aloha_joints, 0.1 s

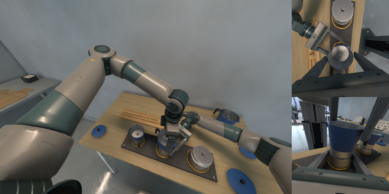R joints 62 29 -89 84 -42 80 -103, 421 -17 45, -75 57 -34, 61 80 0, 88. L joints 103 13 -105 123 -86 73 -153, 419 -15 150, -1 0 -100, -99 -15 1, 112. Torso joints 755. Base. Camera 139 22 641, 75 21 -63, 26 -96 0
[1.789, 0.221, -1.827, 2.153, -1.501, 1.282, -2.670, 0.88, 1.080, 0.512, -1.559, 1.474, -0.736, 1.393, -1.792, 0.69, 0.755, 0.000, 0.000, 0.000]

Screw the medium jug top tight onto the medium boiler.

[1.824, 0.223, -1.799, 2.152, -1.454, 1.298, -2.588, 0.88, 1.080, 0.511, -1.560, 1.474, -0.738, 1.393, -1.794, 0.61, 0.755, 0.000, 0.000, 0.000]
